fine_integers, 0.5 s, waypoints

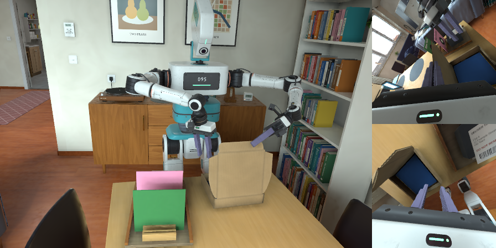R 480 -54 188, -8 20 -98, -71 -69 -9, 40. L 579 130 275, 32 -86 -40, -80 -1 -61, 2. Base. Camera 1519 -357 730, -92 19 -35, 19 98 3
47977,-5436,18769,-27446,11466,2314,4025,57933,13007,27536,13730,-19987,15403,224,0,0,0

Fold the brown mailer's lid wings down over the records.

52267,-6869,21813,-25366,14323,2892,3725,57238,13000,26751,11606,-21960,18860,1,3,0,0
